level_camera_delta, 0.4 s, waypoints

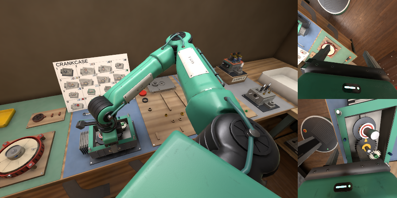R -147 515 285, 0 100 0, -30 0 96, 60. L -517 169 -49, 0 100 0, -66 0 -75, 110. Base. Head -49 42. Camera 598, 0 67 74, 100 0 0

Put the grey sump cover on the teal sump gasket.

R502477506500503500500 L500500500 B500500500 E501500
